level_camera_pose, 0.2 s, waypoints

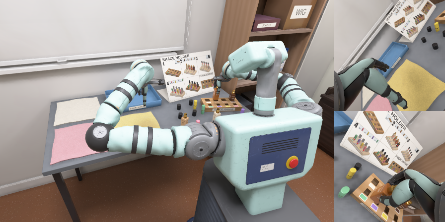R 324 559 1054, 0 100 0, -10 0 99, 25, tips 12 20 104, 17 57 105, 3 58 105. L -93 476 794, 0 100 0, 25 0 -97, 81, tips 13 10 103, 18 -89 104, 3 -89 105. Base. Camera 707, 2 56 83, 100 -4 0
R581640513500600500490500599025t500500500i500500500m500500500 L477619449500600500525500403081t500500500i500500500m500500500 B500500500

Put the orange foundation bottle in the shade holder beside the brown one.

R588640520500600500489500599011t501516496i500490497m500494498
